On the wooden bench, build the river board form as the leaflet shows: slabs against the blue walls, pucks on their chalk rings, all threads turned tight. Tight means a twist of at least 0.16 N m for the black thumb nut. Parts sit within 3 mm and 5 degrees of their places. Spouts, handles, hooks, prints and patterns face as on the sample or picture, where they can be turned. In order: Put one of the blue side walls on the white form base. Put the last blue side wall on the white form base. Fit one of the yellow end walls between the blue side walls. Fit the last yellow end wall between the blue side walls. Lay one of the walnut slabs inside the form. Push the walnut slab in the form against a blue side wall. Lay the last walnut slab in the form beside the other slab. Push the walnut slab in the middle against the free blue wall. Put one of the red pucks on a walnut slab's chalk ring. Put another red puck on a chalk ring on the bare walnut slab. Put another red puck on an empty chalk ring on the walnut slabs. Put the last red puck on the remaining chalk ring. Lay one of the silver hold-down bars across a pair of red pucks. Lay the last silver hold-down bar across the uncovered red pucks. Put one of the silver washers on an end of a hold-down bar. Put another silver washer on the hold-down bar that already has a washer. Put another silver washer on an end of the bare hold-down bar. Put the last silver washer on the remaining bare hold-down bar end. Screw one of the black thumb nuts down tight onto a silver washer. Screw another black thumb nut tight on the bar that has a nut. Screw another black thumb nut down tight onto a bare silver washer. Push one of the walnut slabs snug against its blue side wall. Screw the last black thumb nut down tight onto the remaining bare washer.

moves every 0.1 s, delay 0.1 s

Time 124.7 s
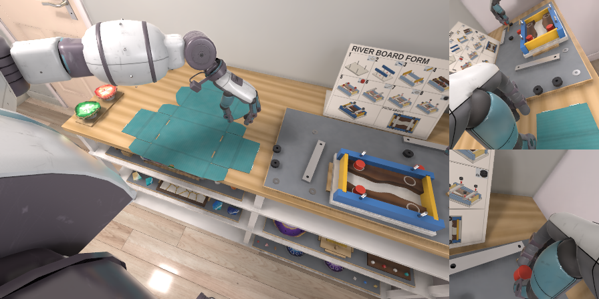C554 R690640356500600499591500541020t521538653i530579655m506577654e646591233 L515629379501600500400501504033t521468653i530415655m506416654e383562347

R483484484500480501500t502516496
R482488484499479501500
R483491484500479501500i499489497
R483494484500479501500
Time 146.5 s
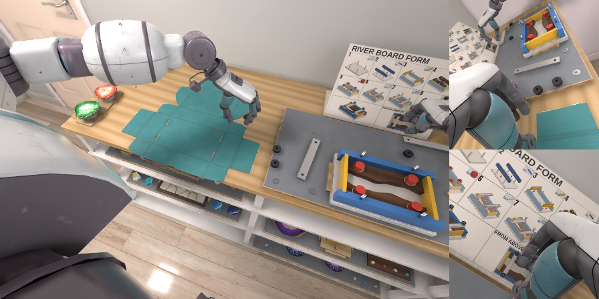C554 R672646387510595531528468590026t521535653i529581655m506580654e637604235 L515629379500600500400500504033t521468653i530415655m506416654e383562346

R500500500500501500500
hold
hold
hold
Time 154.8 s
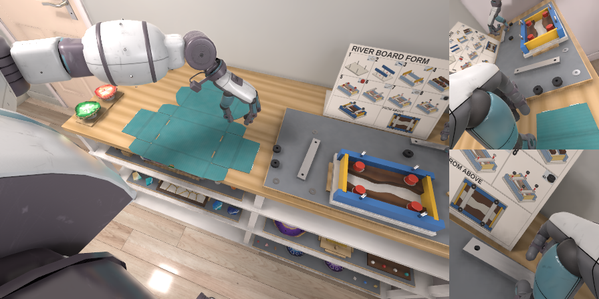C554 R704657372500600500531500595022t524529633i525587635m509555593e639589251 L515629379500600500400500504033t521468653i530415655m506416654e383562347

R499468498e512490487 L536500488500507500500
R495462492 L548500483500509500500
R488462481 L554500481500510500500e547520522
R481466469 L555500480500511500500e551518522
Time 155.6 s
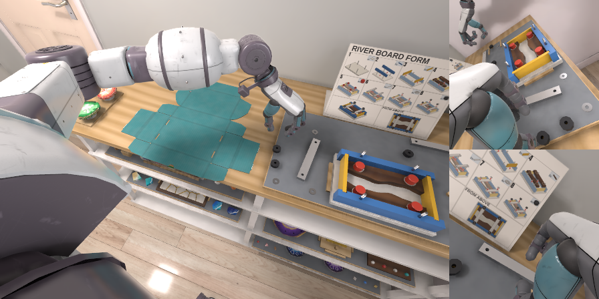C554 R694633355502600500531500595022t524529633i525587635m509555593e651587223 L550628367500600500404500528032t521468653i530416655m506416654e415576361

R468494451e508495442 L555500481500510500500
R470497453 L556500480500511499500
R473501457 L555502480500511499500e559507505
R478501464 L555505480501511500500e560506502
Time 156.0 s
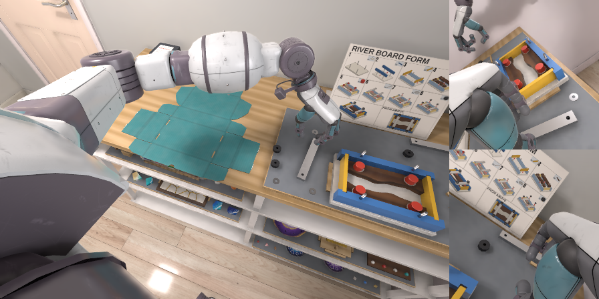C554 R681630336502600500531499595022t524529633i525587635m509555593e654586200 L573629360500600500409500542032t521468653i530416655m506416654e439581365

R484500475 L555506482501510500500e561505499
R490500484 L554508482500510500500e560506495
R495502493 L551511483500509499500e556506493
R499500498 L547512484501509499500
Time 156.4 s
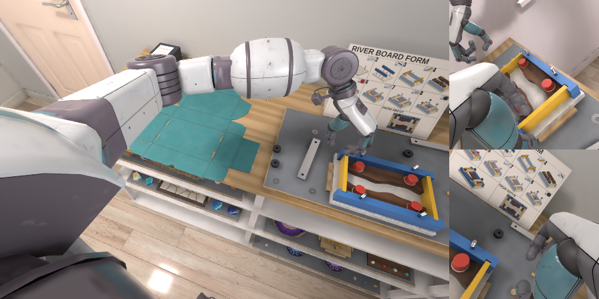C554 R674630325501600500531500595022t524529633i525587635m509555593e655584187 L595631353500600500416500555032t521468653i530416655m506416654e464583365

L537514487501507499500
L526514491500505499500
L514514495
L506512498501501500500
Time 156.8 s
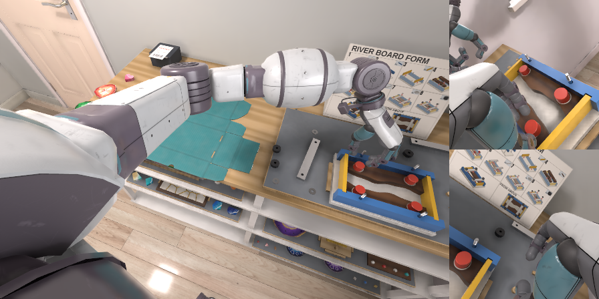C554 R674630324500600500531500595022t524529633i525587635m509555593e654584186 L611636347500600500423500563032t521468653i530416655m506416654e481586361

L501507500
hold
L500500500
hold
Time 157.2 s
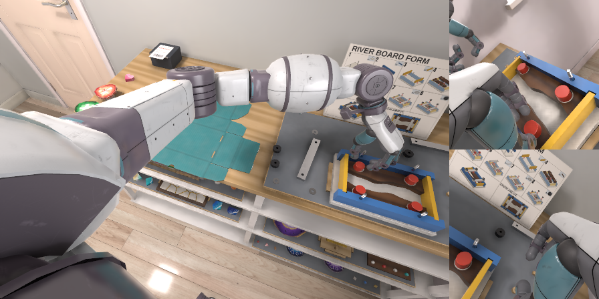C554 R674630324500600500531500595022t524529633i525587635m509555593e655584186 L613640347500600501423500564032t521468653i530416655m506416654e484587360

Li500499500
L500505499
L500513499499500499500
L500517499
L500516499
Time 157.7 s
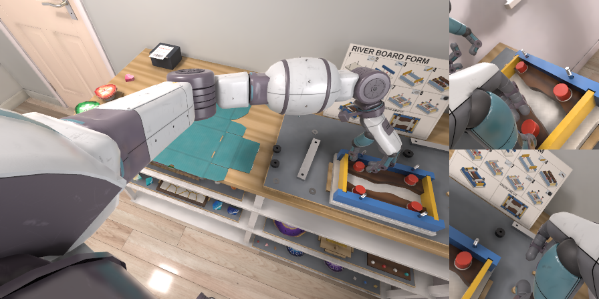C554 R674630324500600500531500595022t524529633i525587635m509555593e655584187 L613643346501600500423501564033t521468653i530415655m506416654e483588360

L501509500
hold
hold
Li500501500m500501500
Lt500497501i500504500m500504500
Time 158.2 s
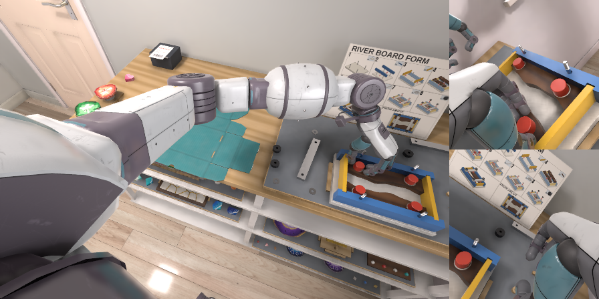C554 R674630324500600500531500595022t524529633i525587635m509555593e655584186 L613646346501600500423501564032t521468653i530415655m506416654e483591358

Li500505500m500505500
Lt500496500i500505500m500505500
Lt500494500i500505500m500505500
Lt500499500i500501500m500505500
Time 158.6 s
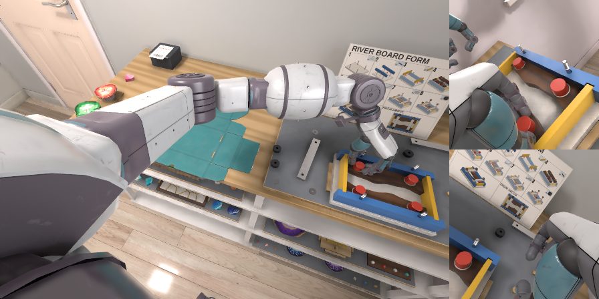C554 R674630324500600500531500595022t524529633i525587635m509555593e655584186 L613646346501600500423501564024t521465654i530420655m506421655e483591358

Lm500505500
Lt501496499i500503499m500501499
Lt501489497i500507498m500501499
Lt501484496i500510497m500502498
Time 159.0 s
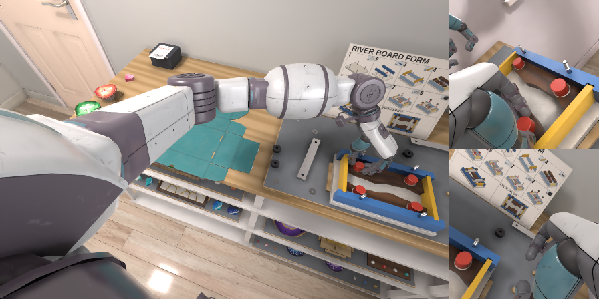C554 R674630324500600500531500595022t524529633i525587635m509555593e655584186 L613646346501600500423501564022t521465654i530421655m506424655e483591358

Lt501486497i500509498
Lm500504499
hold
hold
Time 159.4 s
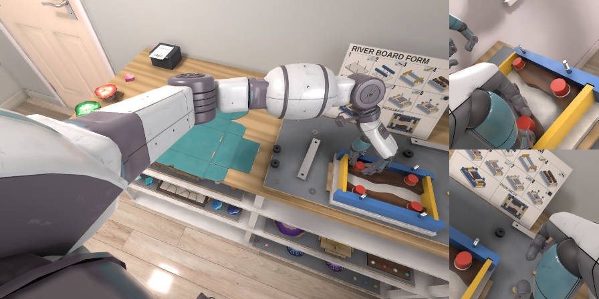C554 R674630324500600500531500595022t524529633i525587635m509555593e655584186 L613646346501600500423501564020t521463653i530421655m505424654e483591358

hold
L500499501
L501499502
L502499503
L502500502
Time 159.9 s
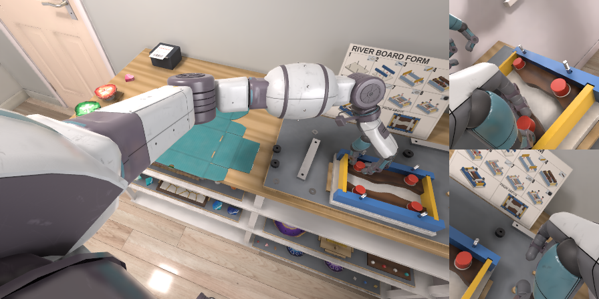C554 R674630324500600500531500595022t524529633i525587635m509555593e655584186 L613646347501600500423501564020t521463654i530421655m505424655e483591358

L501501501
hold
hold
hold
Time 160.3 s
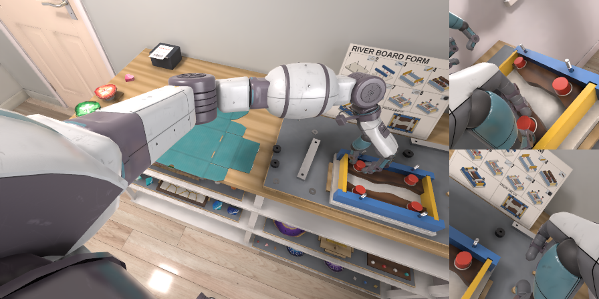C554 R674630324500600500531500595022t524529633i525587635m509555593e655584186 L614646347501600500423501564020t521463654i530421655m505424655e484591358

R504500507 Lt501494499i500505499m500502499
R509500515 L500500500500499500500t500501500i500501500m500501500
R517500527 Li500499500m500499500
R523500536 L500501501500500500500
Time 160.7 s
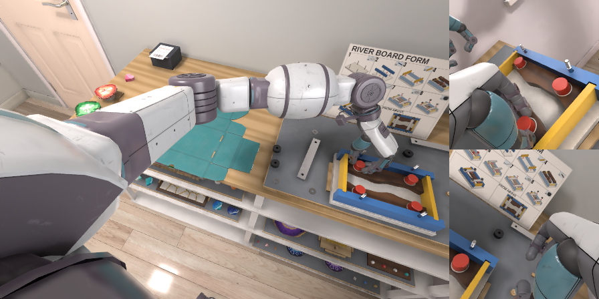C554 R675630327500600500531500595022t524529633i525587635m509555593e655585190 L614646347501600500423501564021t521464654i531421655m505424655e484591358

R527500543 Lt500500499i500499500m500498500
R528501545 L500499501t500501500i500498500m500498500
R529502546 L500494500t500505500i500495500m500495500
R529504545 L500486500i500494500m500493500e499491505
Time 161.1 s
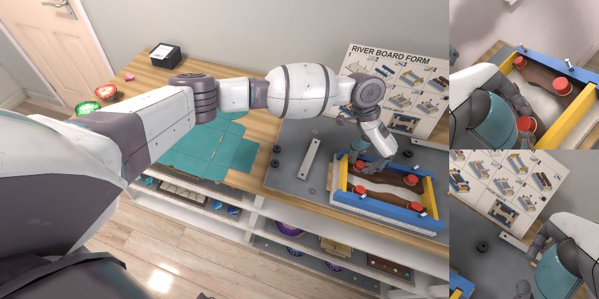C554 R685630342499600499530501595022t524529633i525587635m509555593e653587208 L613646347501600500423501564024t521465653i531419655m505422655e484591358

R528509544 L499475501500499500500t501503500i499497500e498486507
R527515542 L496467503e496483509
R524522538 L486467507
R521527532 L475472514i500501500
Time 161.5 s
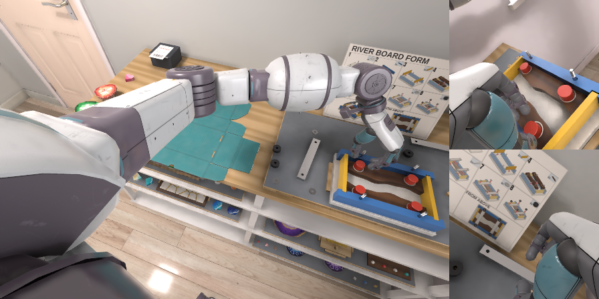C554 R697634360499600499530501595022t524529633i525587635m509555593e649586231 L613637348501600500422501563034t521469654i530414655m505415655e483586361

R516533524 L462482522499499500500
R511535517 L454490527499498500500
R505536508 L449497529500497501500e451495508
R502532503 L450499528500498501500e452494506
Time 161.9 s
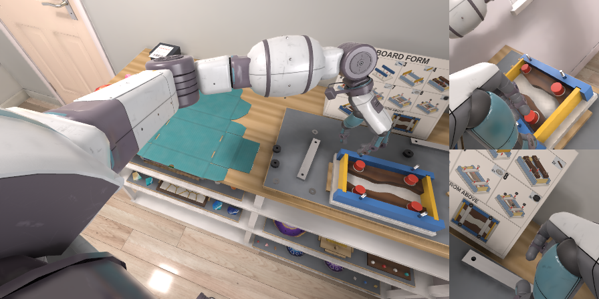C554 R703646371499600499530501595022t524529633i525587635m509555593e642586248 L599629355501600500421501562034t521469654i530415655m505415655e469583365

R502523500 L451498528500498500500e453493504
R501517499 L450500528
R500510499 L449501529500498501500
L450501529500498501500
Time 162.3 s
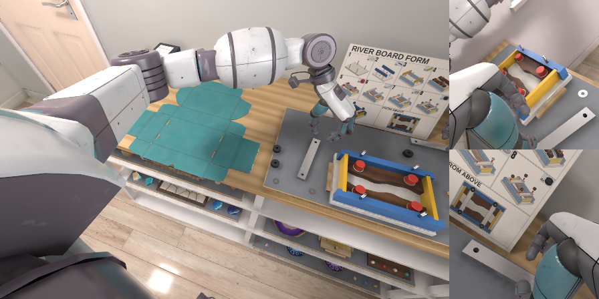C554 R704657372500600500531500595022t524529633i525587635m509555593e639588252 L579629367502600501420501560034t521469654i530415655m505415655e450581366

R500500500500499500500 L450500529500498501500e458492498
R500500500 L450500528499498501500e459491497
L450501528e460491495
L451501529500498501500e462491493
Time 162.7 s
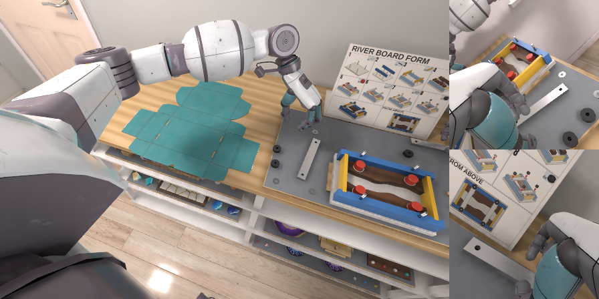C554 R704657371500600500530500595022t524529633i525587635m509555593e639588252 L558628378501600501418500557034t521469654i530415655m505415655e432578365

L451500529e463490492
L452500528500498500500e466491492
L457501524500498500500e470492492
L464500521
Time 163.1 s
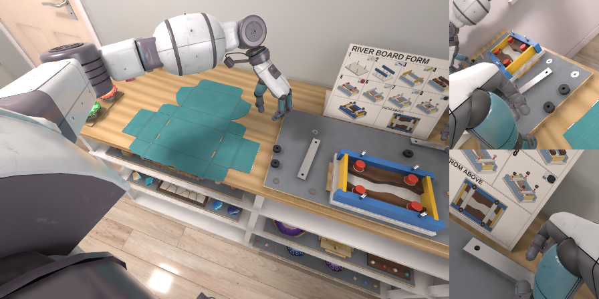C554 R704657372500600500530500595022t524529633i525587635m509555593e639588252 L539629389501600501417500555034t521469654i530415655m505415655e417575362

L474499516500499501500
L482500510
L491501505
hold
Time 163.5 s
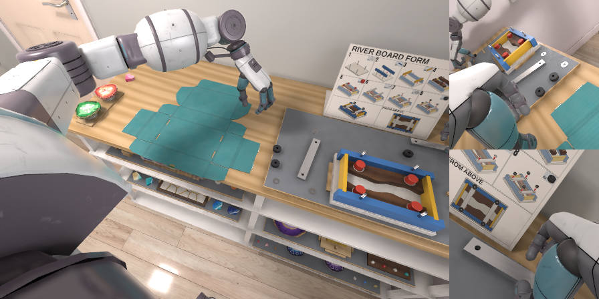C554 R704658372500600500530500595022t524529633i525587635m509555593e639588252 L527629396501600500416501554034t521469654i530415655m505415655e410573359

hold
hold
R500506500500501500500
R500513500t500501500i500499500
R500516499
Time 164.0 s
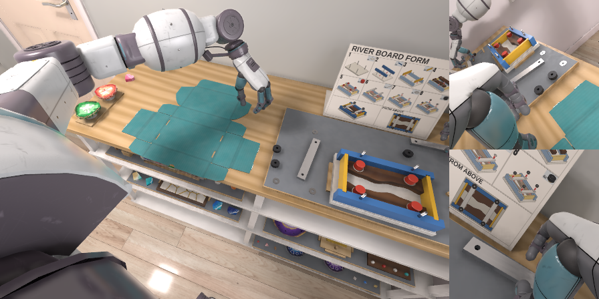C554 R704658372500600500530500595022t524529633i525587635m509555593e639588252 L526629396500600500416500554034t521469654i530415655m505415655e409572359

R500513500500500499500
R500507500
hold
hold
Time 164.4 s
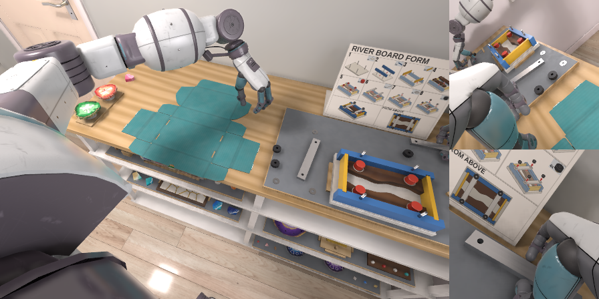C554 R704663372501600500531500595020t524530633i525586635m509555593e637590253 L526629396500600500416500554034t521469654i530415655m505415655e409572359

hold
Ri500500501
Rt500503500i500497501
Rt500504500i500496501
Rt500504500i501496500
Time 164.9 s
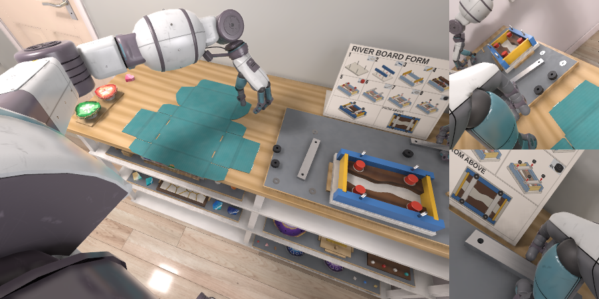C554 R704663372501600500531499595020t524531633i525586635m509555593e637590253 L526629396500600500416500554034t521469654i530415655m505415655e409573359

Rt500503500i501495500
Ri501495500
Rt500502500
R500502499t500502500i500496501
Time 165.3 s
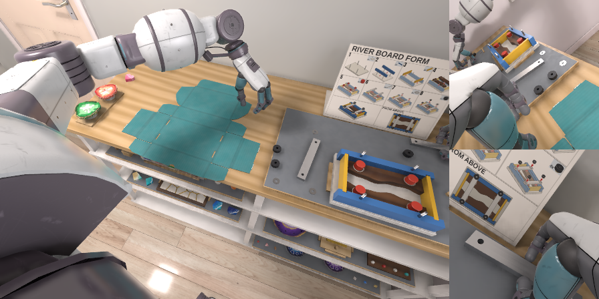C554 R704663372501600500531499595014t524535633i526582635m509555593e637590253 L526629396500600500416500554034t521469654i530415655m505415655e409573359

Rt500497500i500496501
Rt500498500i499500500
Rt500503498i500496498m500500499
R500504498t501510496i502492496m500499496
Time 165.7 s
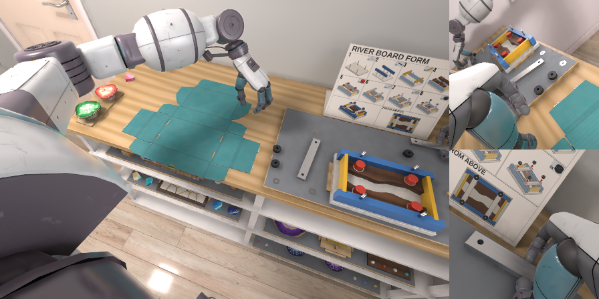C554 R704663372501600500531500595014t524534633i526581635m509555593e637590253 L526629396500600500416500554034t521469654i530415655m505415655e409572359

Rt501513495i502488495
R500502499i502490496m500500496
Rt501510497i502489497m500500496
R500503499m500500496
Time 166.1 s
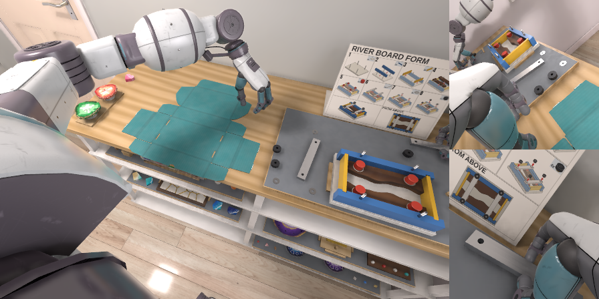C554 R704663372501600500531500595009t524537632i526579634m509554588e637590253 L526629396500600500416500554034t521469654i530415655m505415655e409572359

Rm500500496
Rt501510496m500500496
hold
Rm500500496
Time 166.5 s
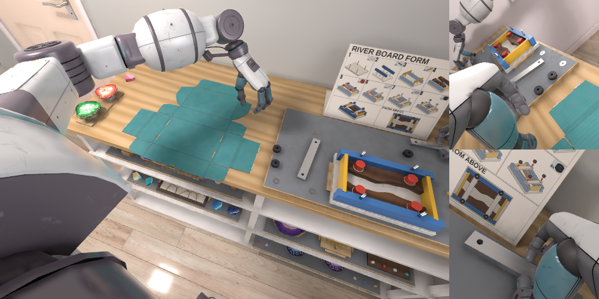C554 R704663372501600500531499595009t525537633i527579634m509554583e637590254 L526629396500600500416500554034t521469654i530415655m505415655e409573359

hold
hold
R500498500i501490496m500502498
R500495500
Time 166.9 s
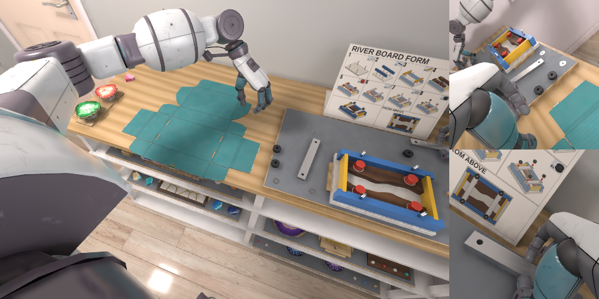C554 R704663372501600500531499595009t524537632i527579634m509554580e637590253 L526629396500600500416500554034t521469654i530415655m505415655e409573359

R501488500
R500479500
R499472500
R497469498500499500500
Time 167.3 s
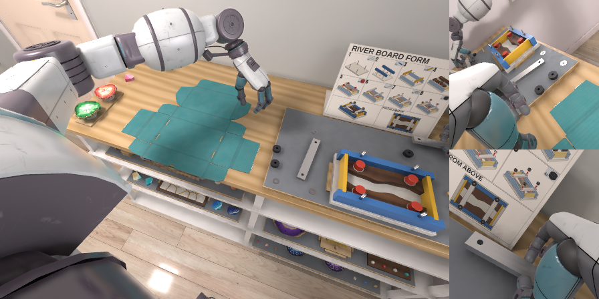C554 R704657372501600500531500595010t524537633i526579635m509556578e638589251 L526628396500600501416500554034t521469654i530415655m505415655e409572359

R491468496500496501500
R482470493500492501500
R471475489500486501500
R463479486500482500500
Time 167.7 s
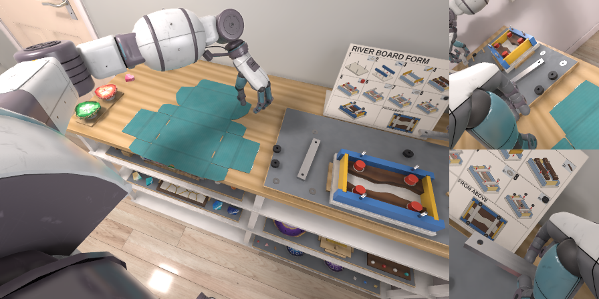C554 R699645370501600500524500597010t524537633i526579635m509556578e642588245 L526629396500600500416500554034t521469654i530415655m505415655e409572359

R458484484499480501500e508504472
R456490484499480501500e507504476
R456495484499480502500
R456500484500479502500
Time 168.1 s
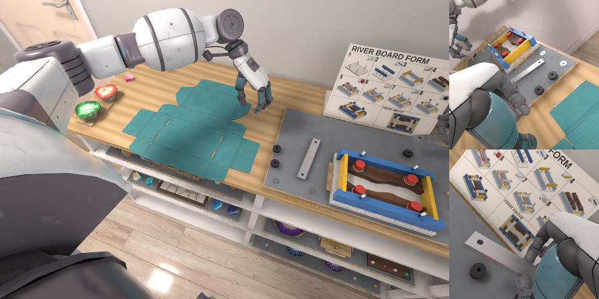C554 R683639364502600500497500600010t524537633i526579635m509556578e646590234 L526629396500600500416500554034t521469654i530415655m505415655e409572359

R457501484500479501500
R456501484500479501500
R456500484499480502500
R457500484499480502500
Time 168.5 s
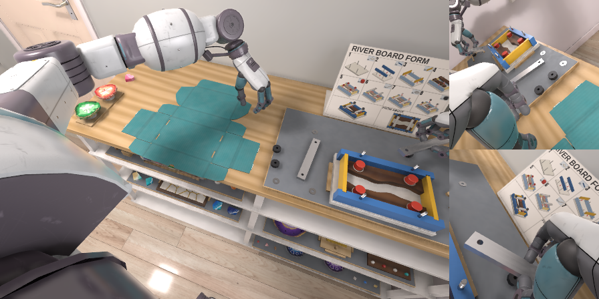C554 R665639357502600501469500595010t524537633i526579635m509556578e647593226 L526629396500600500416500554034t521469654i530415655m505415655e409572359

R456500484499479501500
R456501484499479501500
R456501485499479501500
R456501485499480502500e499502496
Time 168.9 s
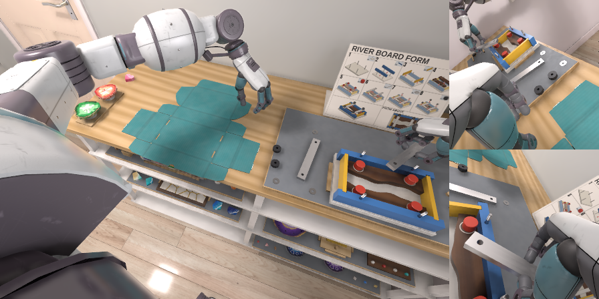C554 R648639350502600500444501583010t524537633i526579635m509556578e647596222 L526629396500600500416500554034t521469654i530415655m505415655e409572359

R456501484499480502500
R457500484500479501500
R456500484500479501500
R457500485499480501500
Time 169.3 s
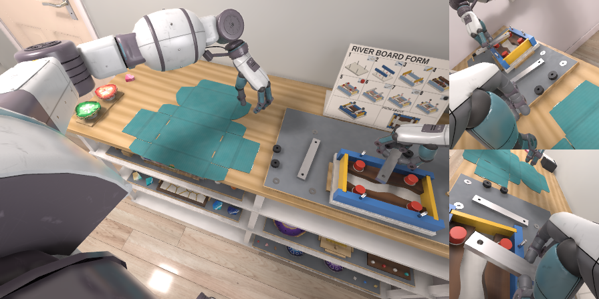C554 R631639344501600501423501563010t524537633i526579635m509556578e646597221 L526629396500600500416500554034t521469654i530415655m505415655e409572359

R460500486499481501500
R464500488499483501500
R471501490499487501500
R479500493499490501500
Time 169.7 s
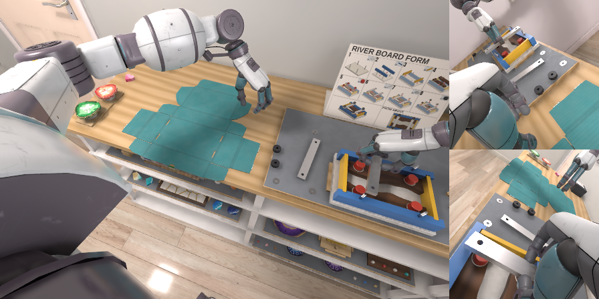C554 R615639338501600500410501543010t524537633i526579635m509556578e645599221 L526629396500600500416500554034t521469654i530415655m505415655e409572359

R488503496499494501500
R494504498
R498504499
hold
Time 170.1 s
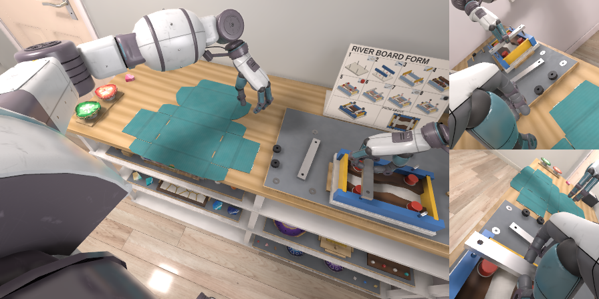C554 R611641337500600500407500536010t524537633i526579635m509556578e644600222 L526629396500600500416500554034t521469654i530415655m505415655e409572359

hold
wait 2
R500500501500499501500
R501500501500499502500
R501501501499499503500
